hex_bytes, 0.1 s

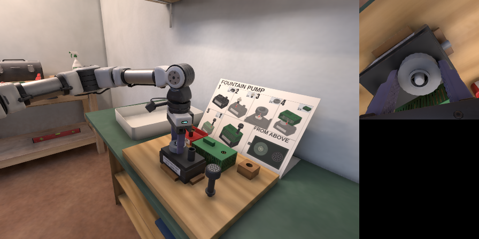R 3 301 491, -1 100 0, -30 0 95, 54. Base. Camera 1259, 2 39 92, 100 -4 0

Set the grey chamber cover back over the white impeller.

8008008007F680380C679800800800
